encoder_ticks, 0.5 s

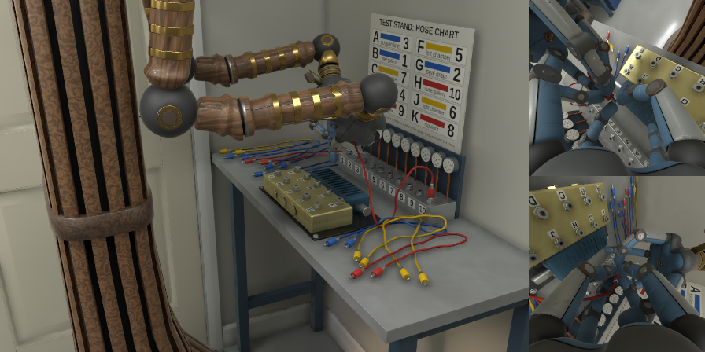R joints 29 -15 -16 110 52 -91 -39, 491 -64 1056, 23 80 -56, 79 19 59, 8, tips 0 -13 178, 13 0 178, 0 14 179, -15 0 178. L joints -2 3 -9 96 46 -100 3, 499 -37 1031, -19 -68 -71, -96 27 1, 5, tips 0 13 162, 115 0 177, 1 -11 161, -115 0 177. Torso joints 678. Camera -202 -1204 1485, 35 86 -38, 92 -39 -3
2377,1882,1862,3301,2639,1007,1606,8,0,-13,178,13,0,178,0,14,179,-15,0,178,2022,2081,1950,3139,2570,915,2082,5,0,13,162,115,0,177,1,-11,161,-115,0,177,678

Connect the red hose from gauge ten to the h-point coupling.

2377,1881,1861,3302,2639,1008,1607,0,0,17,156,-27,0,146,0,-26,146,25,0,146,2067,2095,1988,3144,2574,844,2039,17,0,18,162,139,0,163,0,-18,162,-142,0,161,678
